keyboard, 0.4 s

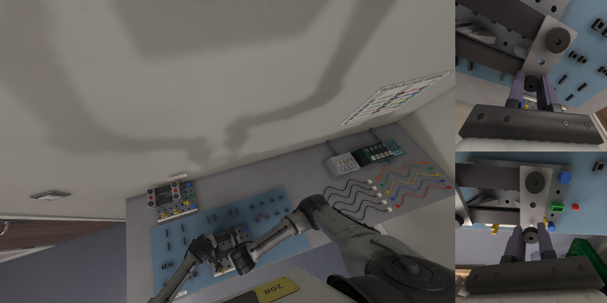R 54 841 -115, 0 100 0, 86 0 51, 23. L -99 866 -88, 1 100 0, -86 0 -51, 24. Base. Camera 1011, 0 90 43, 100 0 0

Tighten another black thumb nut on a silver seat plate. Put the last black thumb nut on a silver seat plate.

R> d1 f20 x23 L> x24
